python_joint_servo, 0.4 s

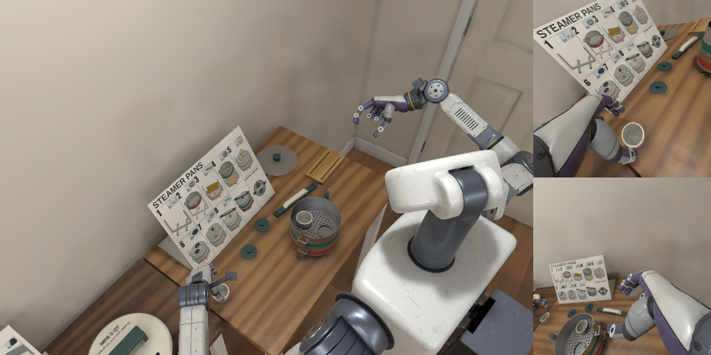R joints -21 65 38 103 110 -64 17, 459 -422 341, 7 76 -64, 100 -9 0, 64, tips 15 7 124, 24 87 125, 7 86 125, -10 40 66, -21 39 60. L joints 22 51 -43 106 55 -47 21, 500 193 79, -10 -26 -96, -93 36 0, 71, tips 15 -4 125, 24 -90 126, 6 -90 125, -10 -40 67, -21 -39 60. Torso joints 851. Base. Camera -30 459 1233, 48 -44 -76, -70 -71 -3
right.servo_j([-0.374, 1.135, 0.660, 1.803, 1.924, -1.120, 0.298])
right.gripper.move(0.064)
right.move_thumb(0.015, 0.007, 0.124)
right.move_index(0.024, 0.087, 0.125)
right.move_middle(0.007, 0.086, 0.125)
right.move_ring(-0.010, 0.040, 0.066)
right.move_little(-0.021, 0.039, 0.060)
left.servo_j([0.389, 0.893, -0.747, 1.845, 0.955, -0.828, 0.374])
left.gripper.move(0.071)
left.move_thumb(0.015, -0.004, 0.125)
left.move_index(0.024, -0.090, 0.126)
left.move_middle(0.006, -0.090, 0.125)
left.move_ring(-0.010, -0.040, 0.067)
left.move_little(-0.021, -0.039, 0.060)
torso.move(0.851)
base.move(0.000, 0.000, 0.000)

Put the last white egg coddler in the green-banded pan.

right.gripper.move(0.065)
left.servo_j([0.351, 0.841, -0.775, 1.763, 0.912, -0.756, 0.340])
